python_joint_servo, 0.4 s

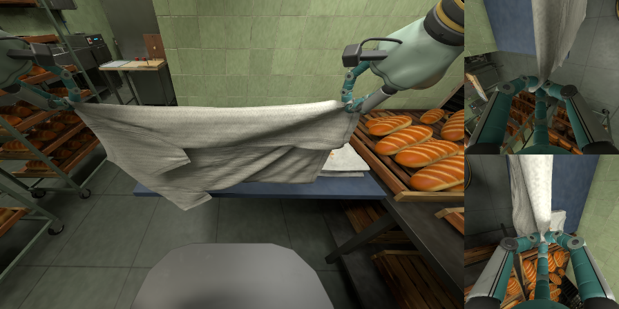R joints 130 54 -79 120 150 -129 143, 420 -254 423, 52 0 -85, 75 -47 46, 3, tips 0 -9 147, 11 7 146, -5 6 148. L joints 126 66 -74 115 151 -136 130, 423 351 423, 52 0 -85, -76 -47 -46, 1, tips 0 4 147, 13 -8 147, -4 -5 149. Torso joints 321. Base. Head 0 42. Camera 108 1 562, 74 0 -67, 0 -100 0
right.servo_j([2.266, 0.939, -1.379, 2.103, 2.610, -2.248, 2.498])
right.gripper.move(0.003)
right.move_thumb(0.000, -0.009, 0.147)
right.move_index(0.011, 0.007, 0.146)
right.move_middle(-0.005, 0.006, 0.148)
left.servo_j([2.194, 1.148, -1.299, 2.006, 2.636, -2.368, 2.262])
left.gripper.move(0.001)
left.move_thumb(0.000, 0.004, 0.147)
left.move_index(0.013, -0.008, 0.147)
left.move_middle(-0.004, -0.005, 0.149)
torso.move(0.321)
base.move(0.000, 0.000, 0.000)
head.move(0.000, 0.735)

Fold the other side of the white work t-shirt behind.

right.servo_j([2.214, 0.989, -1.397, 2.232, 2.576, -2.183, 2.530])
right.gripper.move(0.009)
right.move_thumb(0.000, 0.008, 0.137)
right.move_index(-0.009, -0.005, 0.133)
right.move_middle(0.017, -0.009, 0.131)
left.servo_j([2.141, 1.225, -1.320, 2.135, 2.593, -2.288, 2.255])
left.gripper.move(0.017)
left.move_thumb(0.000, -0.015, 0.136)
left.move_index(-0.008, 0.005, 0.133)
left.move_middle(0.021, 0.012, 0.129)
